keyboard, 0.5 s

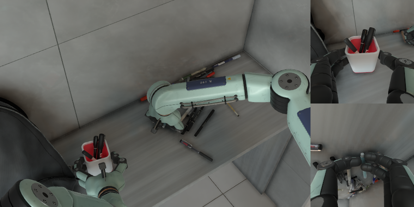R 39 1097 836, 5 93 37, -85 -15 50, 0, tips 0 -13 158, 15 13 161, -15 7 158. L -185 1033 631, -29 41 86, 95 0 32, 77, tips 0 51 177, 15 -48 178, -15 -48 178. Camera 1105, 0 76 65, 100 0 0

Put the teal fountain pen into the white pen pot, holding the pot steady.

R> a10 s40 x1 L> x15
